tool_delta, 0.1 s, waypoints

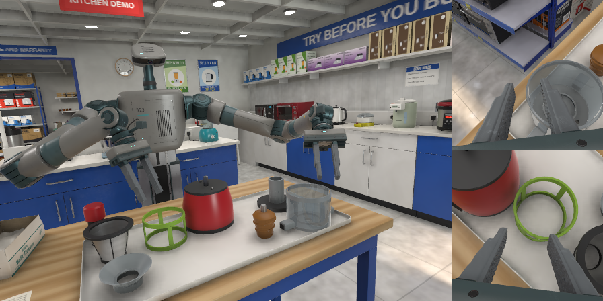R -251 260 746, 39 90 -20, -46 0 -89, 61. L 292 237 743, -18 66 -73, -97 0 24, 39. Camera 390, -1 19 98, 100 7 0

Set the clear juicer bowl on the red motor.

R523513489511500478500 L483500535
